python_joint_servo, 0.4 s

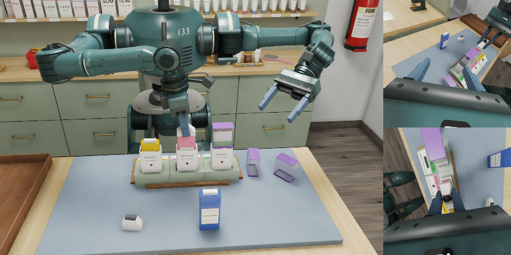R joints 96 12 -84 92 -83 88 -10, 425 52 188, 0 17 -99, 100 0 0, 23. L joints 87 95 -82 120 -54 44 -39, 433 293 238, 53 -66 -53, -78 -62 0, 80. Torso joints 385. Base. Camera 1153 27 640, -85 5 -52, 6 100 0
right.servo_j([1.669, 0.207, -1.460, 1.599, -1.441, 1.527, -0.171])
right.gripper.move(0.023)
left.servo_j([1.525, 1.657, -1.432, 2.093, -0.950, 0.771, -0.685])
left.gripper.move(0.080)
torso.move(0.385)
base.move(0.000, 0.000, 0.000)

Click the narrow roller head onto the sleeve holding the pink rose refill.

right.servo_j([1.656, 0.205, -1.473, 1.600, -1.454, 1.518, -0.170])
right.gripper.move(0.001)
left.servo_j([1.524, 1.657, -1.433, 2.093, -0.950, 0.770, -0.686])
